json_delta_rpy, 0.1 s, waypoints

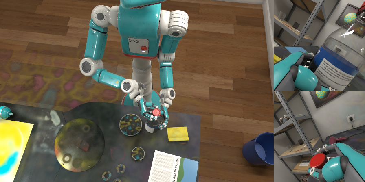R 370 123 241, 12 98 -18, 99 -12 2, 22, tips 9 14 82, 15 45 82, 3 46 83, -7 30 39, -14 27 35. L 371 123 99, 73 -68 0, -68 -73 -6, 57, tips 11 9 81, 13 -57 83, 3 -58 83, -8 -58 81, -18 -55 72. Camera 623 103 1022, -39 -9 -91, -16 99 -3

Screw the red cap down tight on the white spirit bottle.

{"right": {"position": {"x": 2.6, "y": -0.4, "z": 3.6}, "rotation": {"roll": 0.9, "pitch": 0.0, "yaw": -19.4}, "grip": 0.13, "thumb": {"thumb_x": 6.6, "thumb_y": 38.7, "thumb_z": -23.7}, "index": {"index_x": -1.9, "index_y": -18.2, "index_z": -7.8}, "middle": {"middle_x": 0.1, "middle_y": -19.9, "middle_z": -10.2}, "ring": {"ring_x": 0.2, "ring_y": -1.8, "ring_z": -0.3}, "little": {"little_x": 0.2, "little_y": 0.0, "little_z": -0.1}}, "left": {"position": {"x": 0.5, "y": -0.2, "z": 0.1}, "rotation": {"roll": 0.0, "pitch": 0.1, "yaw": 0.3}, "grip": 0.66, "thumb": {"thumb_x": -0.4, "thumb_y": -37.5, "thumb_z": -0.8}, "index": {"index_x": -0.1, "index_y": 22.9, "index_z": -4.2}, "middle": {"middle_x": 0.7, "middle_y": 15.1, "middle_z": -3.7}, "ring": {"ring_x": 0.3, "ring_y": 7.0, "ring_z": -0.7}, "little": {"little_x": 0.1, "little_y": 1.9, "little_z": 0.2}}}
